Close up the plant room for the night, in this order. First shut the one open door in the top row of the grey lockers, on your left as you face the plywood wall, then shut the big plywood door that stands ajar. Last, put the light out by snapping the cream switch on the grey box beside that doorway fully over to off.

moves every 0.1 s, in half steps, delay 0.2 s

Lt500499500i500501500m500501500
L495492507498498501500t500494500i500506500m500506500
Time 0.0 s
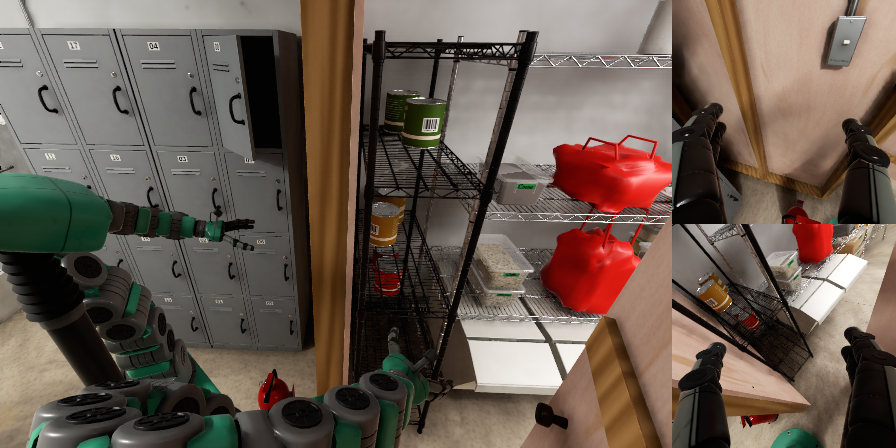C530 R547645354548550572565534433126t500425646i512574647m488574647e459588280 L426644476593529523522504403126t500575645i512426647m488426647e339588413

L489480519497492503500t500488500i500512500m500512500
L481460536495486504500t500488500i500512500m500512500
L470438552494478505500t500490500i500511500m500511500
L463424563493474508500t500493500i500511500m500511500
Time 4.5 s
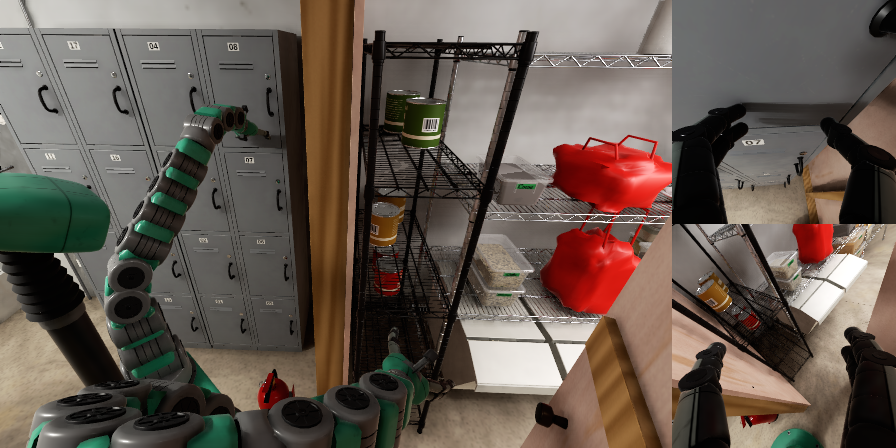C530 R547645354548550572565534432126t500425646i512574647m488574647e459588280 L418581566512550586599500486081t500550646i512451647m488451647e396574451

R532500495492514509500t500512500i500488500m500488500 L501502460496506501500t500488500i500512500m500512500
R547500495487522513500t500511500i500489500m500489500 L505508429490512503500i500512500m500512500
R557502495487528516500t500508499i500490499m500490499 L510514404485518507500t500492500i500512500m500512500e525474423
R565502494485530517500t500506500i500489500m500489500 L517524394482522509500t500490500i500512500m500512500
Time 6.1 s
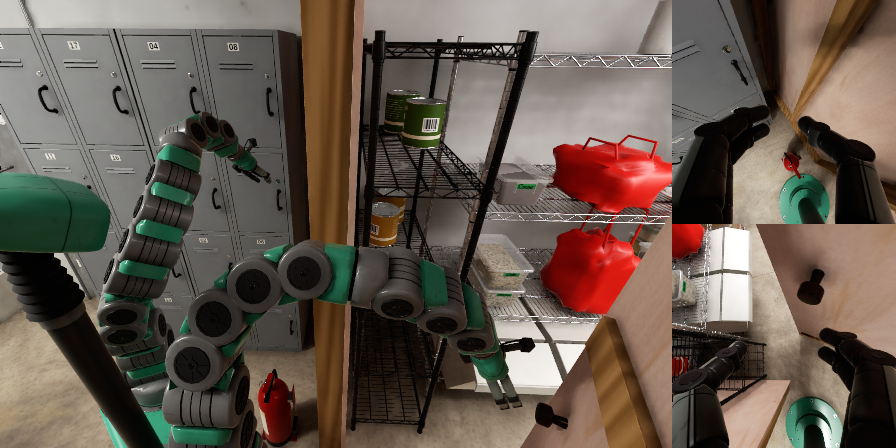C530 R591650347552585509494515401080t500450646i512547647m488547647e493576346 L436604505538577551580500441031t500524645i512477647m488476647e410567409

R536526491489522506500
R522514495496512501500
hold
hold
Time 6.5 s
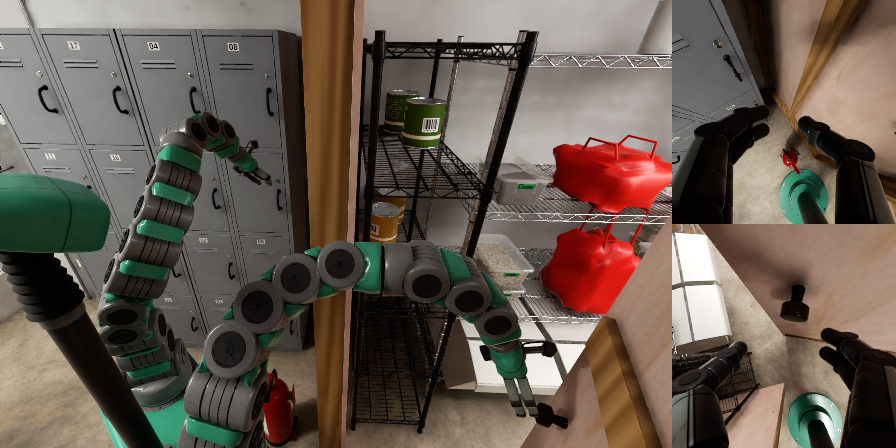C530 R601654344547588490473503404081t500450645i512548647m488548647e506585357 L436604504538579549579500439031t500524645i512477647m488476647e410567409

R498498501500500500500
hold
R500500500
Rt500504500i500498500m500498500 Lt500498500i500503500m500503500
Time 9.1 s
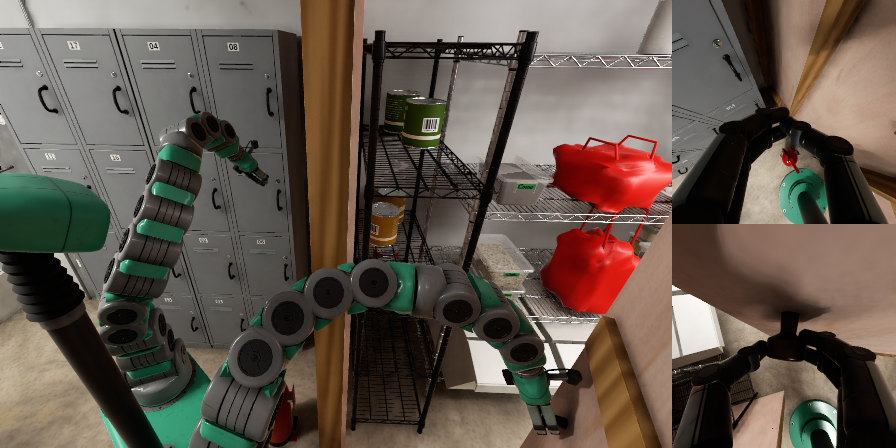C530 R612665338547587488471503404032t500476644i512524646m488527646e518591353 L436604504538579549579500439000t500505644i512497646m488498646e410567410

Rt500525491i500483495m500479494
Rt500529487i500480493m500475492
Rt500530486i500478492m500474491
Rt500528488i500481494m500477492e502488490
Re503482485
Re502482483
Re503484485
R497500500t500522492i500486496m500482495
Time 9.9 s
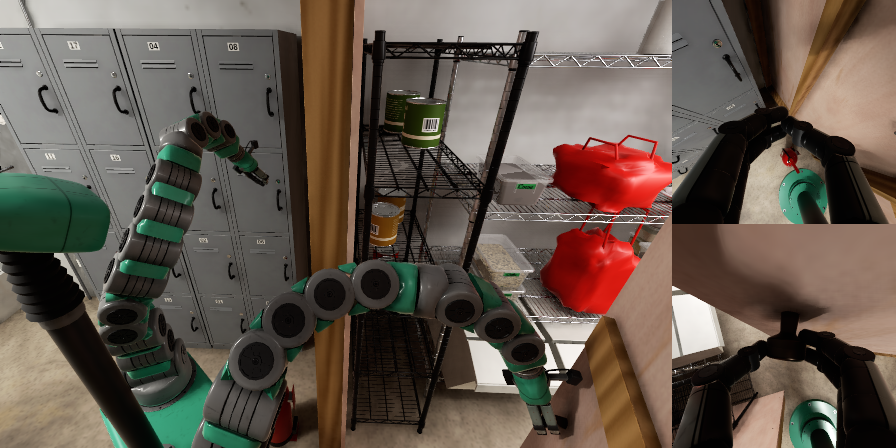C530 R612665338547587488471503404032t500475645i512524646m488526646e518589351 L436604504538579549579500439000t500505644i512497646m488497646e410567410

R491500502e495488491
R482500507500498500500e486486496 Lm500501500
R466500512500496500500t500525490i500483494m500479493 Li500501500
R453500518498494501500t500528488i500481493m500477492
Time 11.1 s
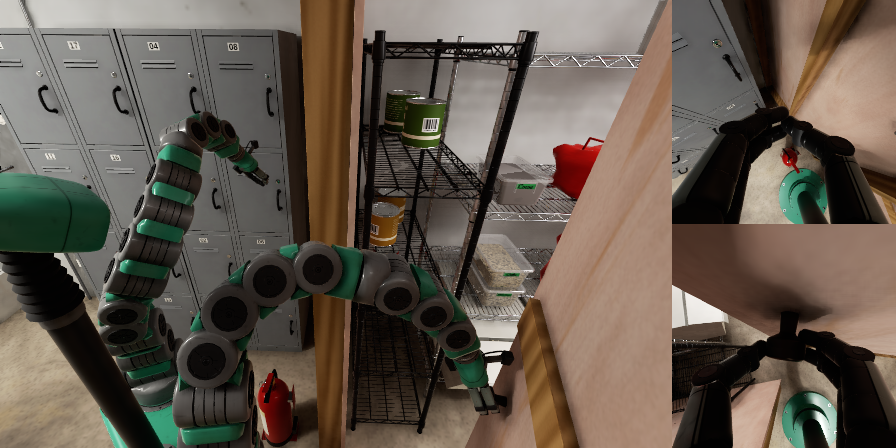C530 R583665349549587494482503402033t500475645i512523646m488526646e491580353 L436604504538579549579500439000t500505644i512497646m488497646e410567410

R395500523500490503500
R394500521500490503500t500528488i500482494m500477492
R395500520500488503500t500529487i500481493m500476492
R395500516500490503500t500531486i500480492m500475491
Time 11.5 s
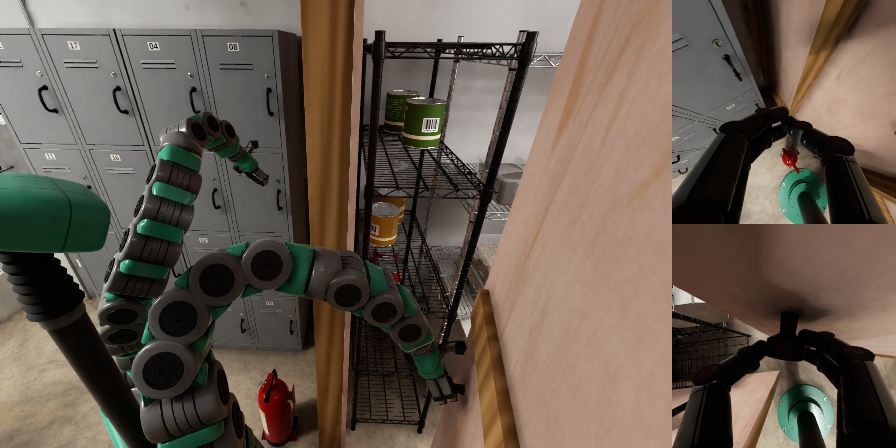C530 R562665354550587498490503401032t500475645i512523646m488526646e470579353 L436604504538579549579500439000t500505644i512497646m488497646e410567410

R393500514498490504500
R395500513498490501500
R398500511498490501500e408508453
R404498508498490501500e420506439
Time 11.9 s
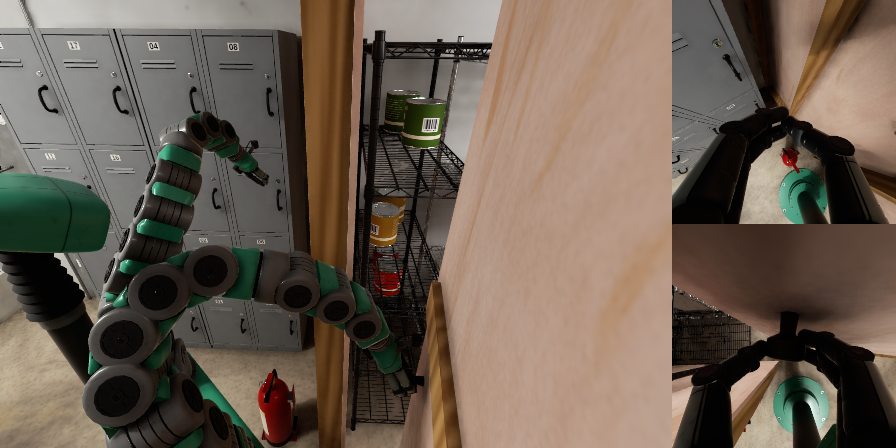C530 R541665358550587502498503400032t500475645i512523646m488526646e448580349 L436604504538579549579500439000t500505644i512497646m488497646e410567410

R411500505500490503500e434504435
R418500504500492503500e440510438
R424500502498494501500e443516443
R429500501498494501500e452518444 Lt500499500
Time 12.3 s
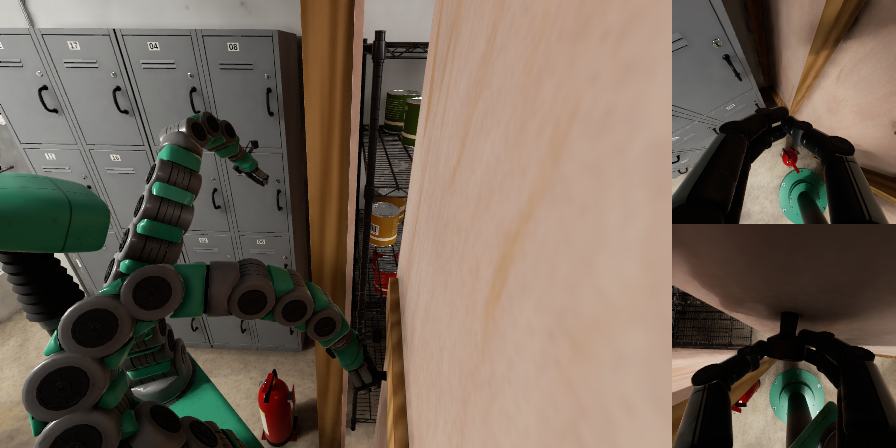C530 R521665360549587506506503400032t500475645i512523646m488526646e430583337 L436604504538579549579500439000t500505644i512497646m488497646e410567410

R436500500498494501500e464514436
R443500500498494501500e475512443
R453500499498496501500
R466500499498498501500 Lt500499500
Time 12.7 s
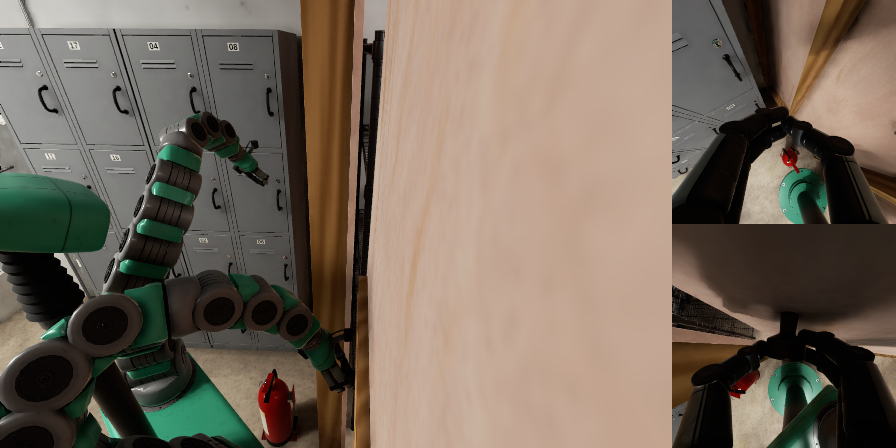C530 R506665361549587508511503401032t500475645i512523646m488526646e420586324 L436604504538579549579500439000t500505644i512497646m488497646e410567410

R479500499498498501500
R483500498
R486500499
R492500499 Lm500501499
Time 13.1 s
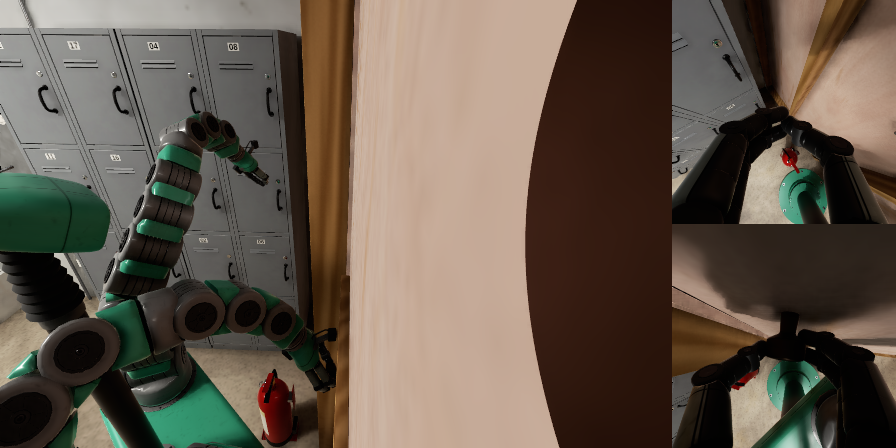C530 R498665361548587510514503401032t500475645i512523646m488526646e417588316 L436604504538579549579500439000t500505644i512497646m488497646e410567410

hold
hold
R500500500500500500500 Lt500499500
hold
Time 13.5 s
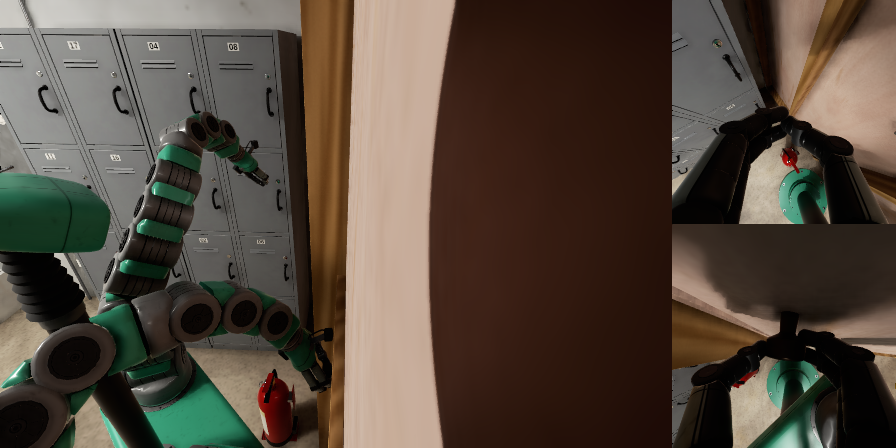C530 R497665361548587510514503401032t500475645i512523646m488526646e416589314 L436604504538579549579500439000t500505644i512497646m488497646e410567410

hold
hold
R500500500500500500500
Lt500499499m500501500
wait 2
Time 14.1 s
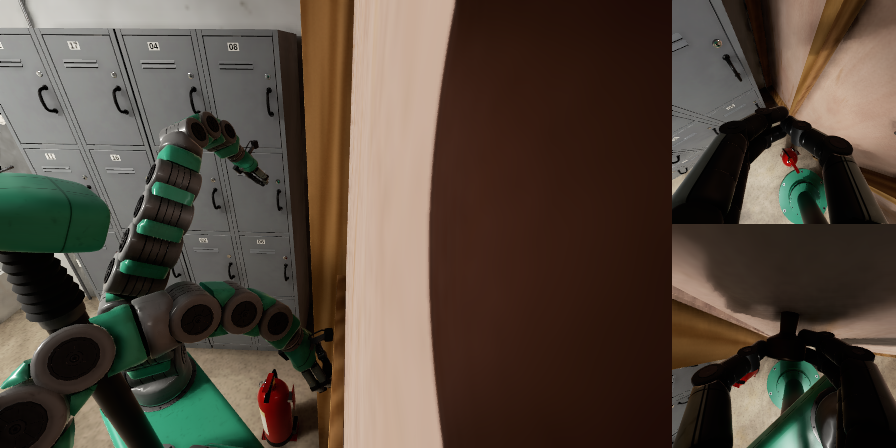C530 R497665361548587510515504401032t500475645i512523646m488526646e416589314 L436604504538579549579500439000t500505645i512497646m488497646e410567410

Rt500524490i500485495m500481494 L510504487500504500500
Rt500508498i500495499m500493499 L525506470498508501500
Rt500499500i500501500m500501500 L545510448500514503500
Rt500499500i500501500m500501500 L560514431500518503500t500499500m500502499
Rt500499500i500502500m500502500 L571518419498522501500
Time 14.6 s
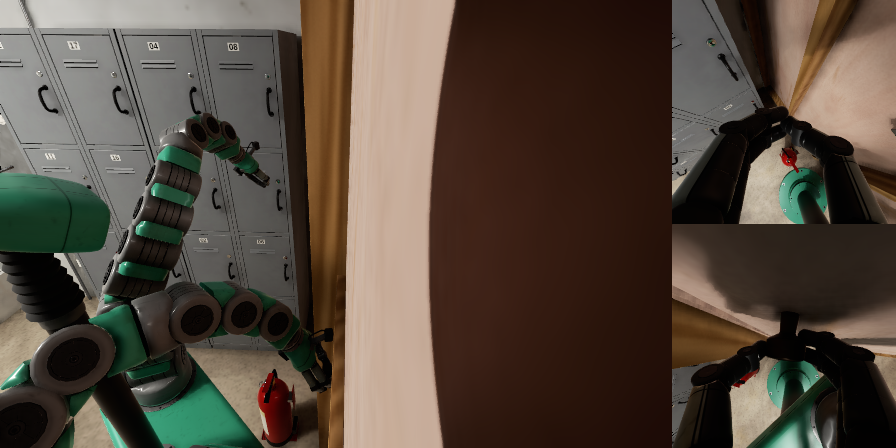C530 R497665360548587510515504401033t500475645i512523646m488526646e416589314 L439605501539579547578500437000t500505644i512497646m488497646e410567407

Rt500499500i500502500m500502500 L571518417497524503500e528516449
Rt500495500i500507500m500506500 L573520418497524503500
R498498501t500487500i500514500m500511500 L574522422497524503500
R483490501499498498500t500483500i500517500m500516500 L576524423497524503500
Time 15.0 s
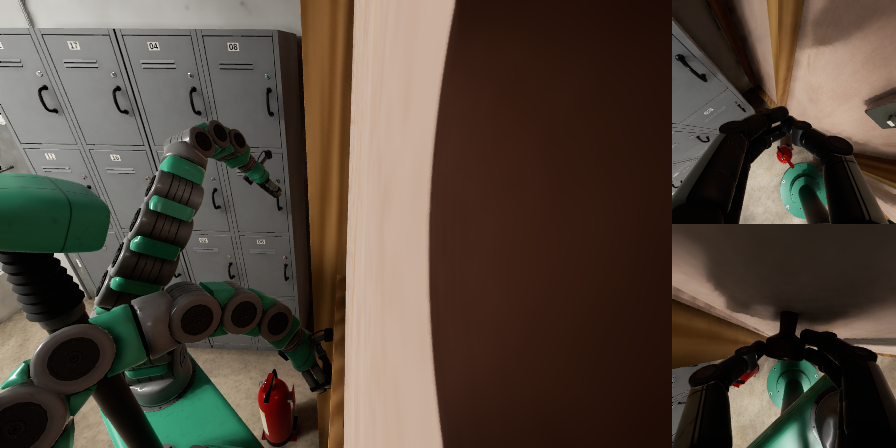C530 R497665360548587510514504401038t500472645i512526646m488528646e416589314 L452608486544579541568501426000t500505644i512497646m488497646e416570396

R466480502499494498500t500484500i500517500m500516500 L578524424498524501500
R441462507500488500500i500511500m500510500 L579526426498524501500e525522467
R422448509498486501500 L578530431498524501500e527524473
R414436515498484501500 L579534436498524501500e525524480
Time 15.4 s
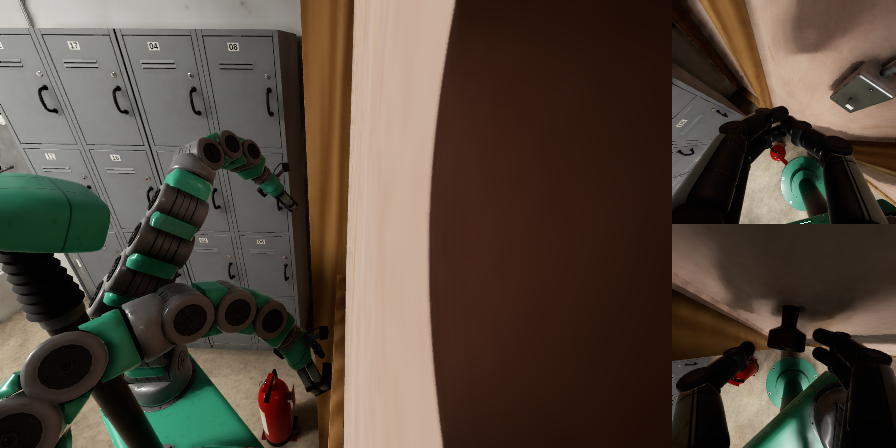C530 R493663361548587511516503401069t500456645i512542646m488543647e414590311 L468613470549581533555501416000t500505645i512497646m488497646e421574387

R417434518498484501500 L578538444497522503500e524524488
R437448515500486503500 L563532460498518501500m500501499e519518498
R458464511500490503500 L544524478499512498500e513512503
R479484506 L521512491499508498500m500501500
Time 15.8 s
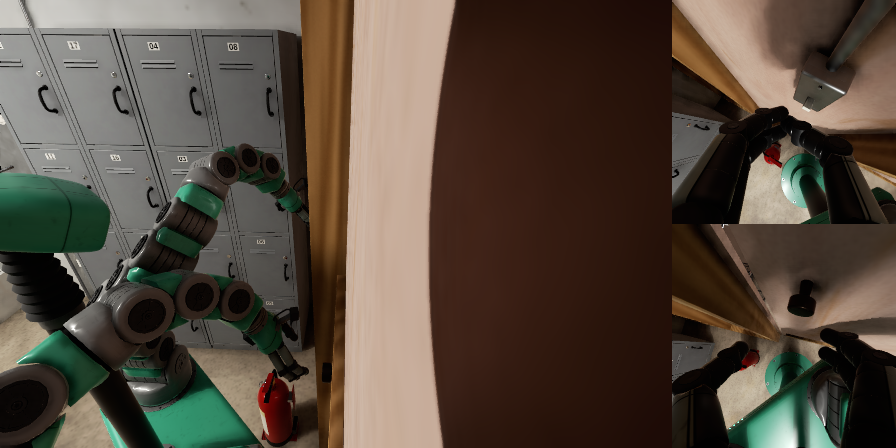C530 R477651363547587516527503404078t500452645i512547646m488547646e409591300 L484621456552582524540501408000t500505645i512497646m488497646e426579382

R493494503 L506504498
hold
hold
hold
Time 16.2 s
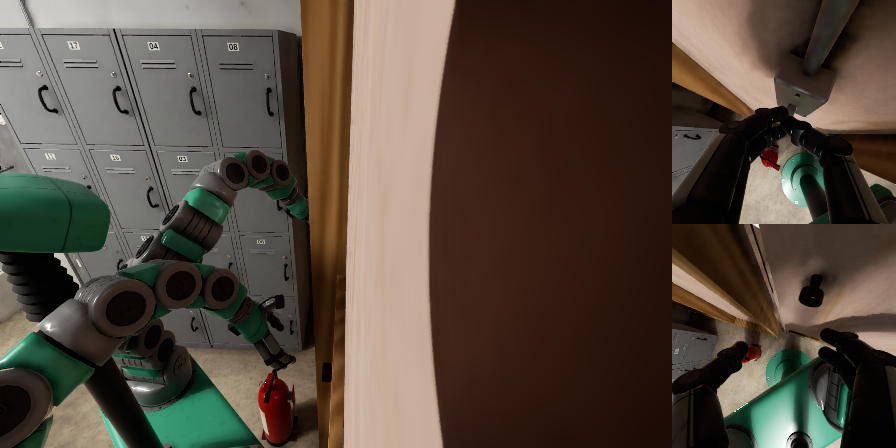C530 R471647365546587517531503405078t500452645i512547646m488547646e407590298 L490624453553582520534500406000t500505644i512497646m488497646e428581383

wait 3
L503508500
L506516501
L506522501
L503526500
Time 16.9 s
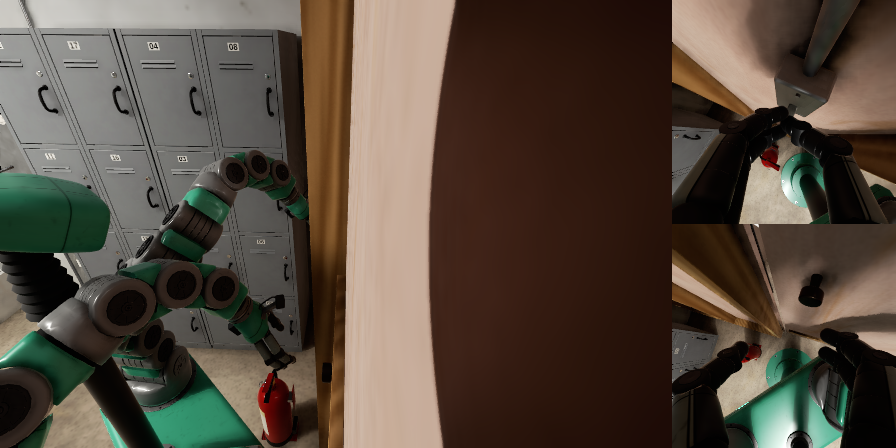C530 R472647365545587517531503405078t500452645i512547646m488547646e408589298 L490624453554582520534500406000t500505645i512497646m488497646e428581383

L503530500
L503530500
L501524502
L502520499t500496498i500505498m500505498
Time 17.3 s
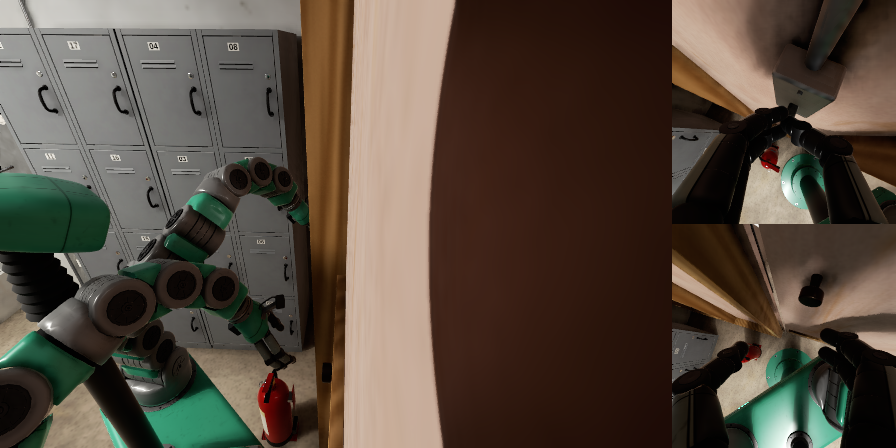C530 R472647365545587517531503405078t500452645i512547646m488547646e408589298 L491629453554582520534500406000t500505645i512497646m488497646e429584382

L502512499t500492495i500508496m500508496
Lt500498499i500503499m500503499
Lt500501500i500500499m500500499
Li500500499
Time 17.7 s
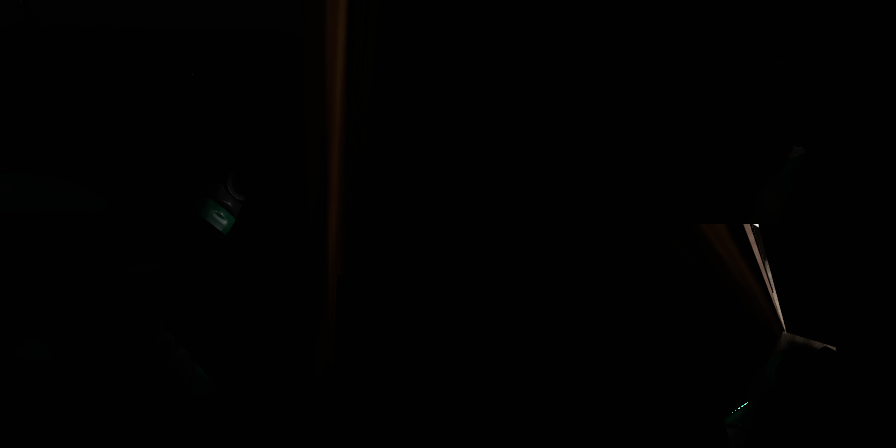C530 R472647365545587517531503405078t500452645i512547646m488547646e408589298 L491634453554582520534500406000t500504644i512498646m488498646e430586382

L498500501i500500499
L486498501t500504501i500496501m500496501
L470494501t500512501i500488501m500487501
L444484504t500517501i500483501m500482501e482490491
L422478509t500514501i500485501
L411470510
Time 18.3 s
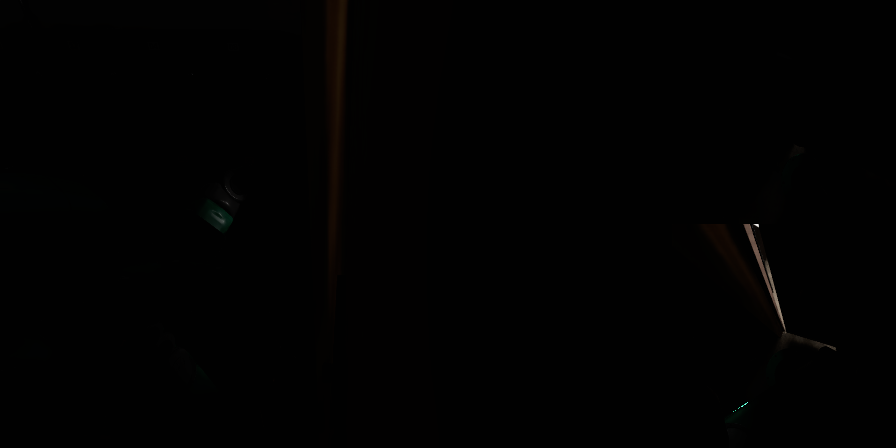C530 R472647365545587517531503405078t500452645i512547646m488547646e408589298 L489633453554582520534500406000t500509645i512493646m488493646e428585381

L409466512t500503500i500496500
L410464516m500499500
L417464515
L438472512e475474510
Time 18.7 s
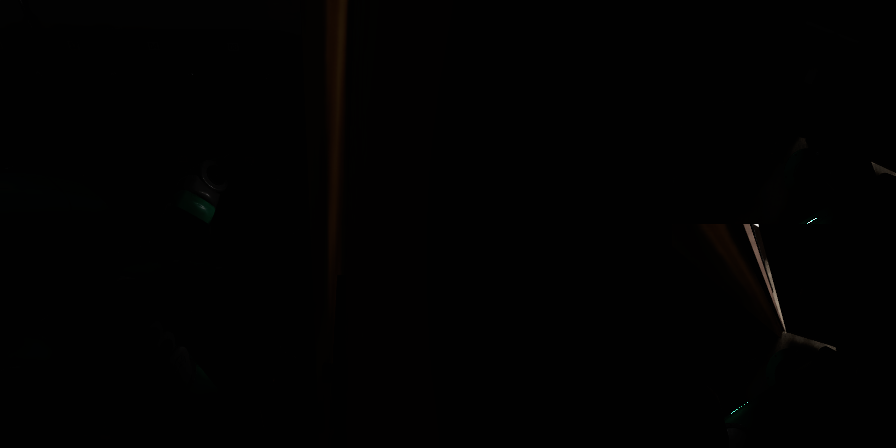C530 R472647365545587517531503405078t500452645i512547646m488547646e408589298 L472627455554582520534500406026t500522646i512479647m488479647e421580380

L458480508
L478490505
L491496502
hold
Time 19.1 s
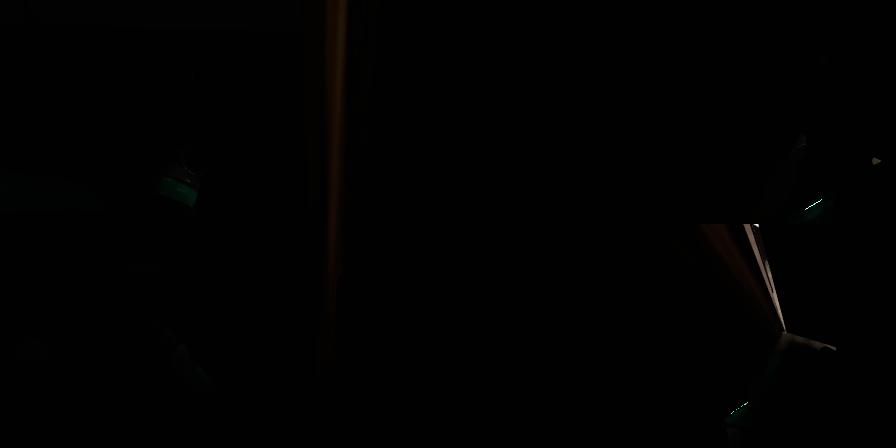C530 R472647365545587517531503405078t500452645i512547646m488547646e408589298 L458621458554582520534500406026t500522645i512479647m488479647e415574382

hold
hold
hold
hold
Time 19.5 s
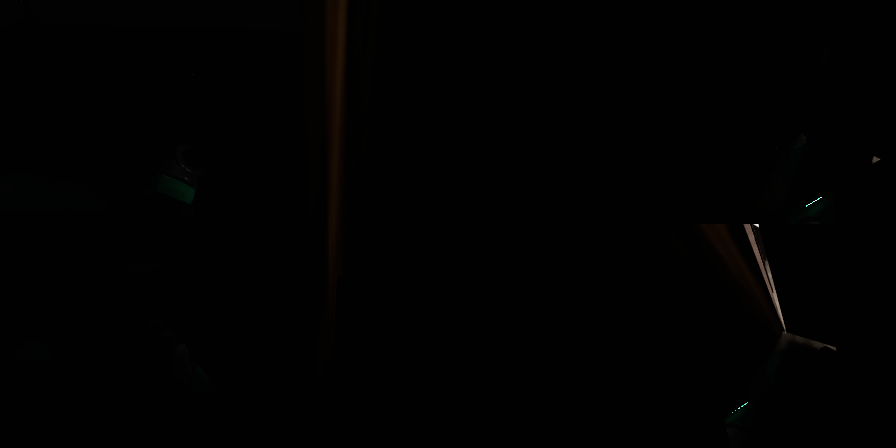C530 R472647365545587517531503405078t500452645i512547646m488547646e408589298 L457621458554582520534500406026t500522645i512479647m488479647e414574382

hold
hold
hold
hold
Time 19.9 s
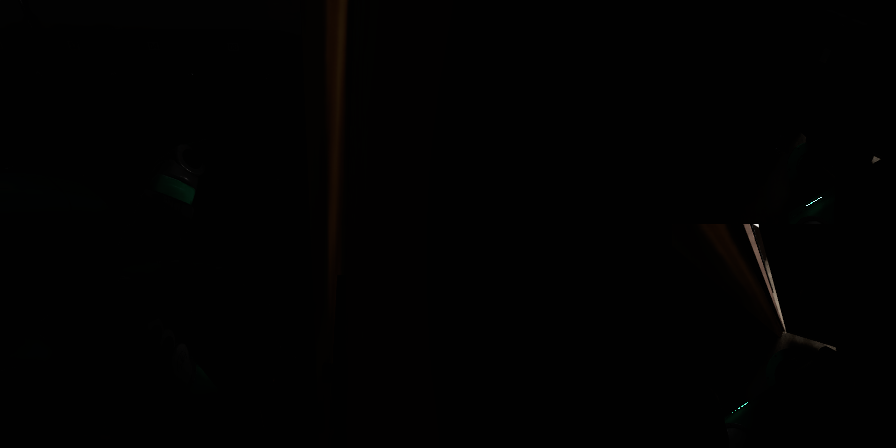C530 R472647365545587517531503405078t500452645i512547646m488547646e408589298 L457621458554582520534500406026t500522645i512479647m488479647e414574382

done
